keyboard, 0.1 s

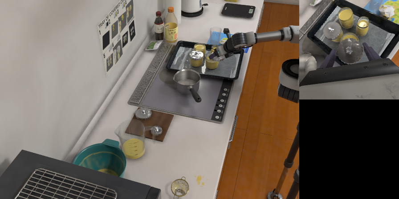R 312 1073 1514, -31 75 58, 88 0 48, 81. Base. Camera 1196, -4 67 74, 100 6 0

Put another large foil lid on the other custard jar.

> a6 f5 w11 x1
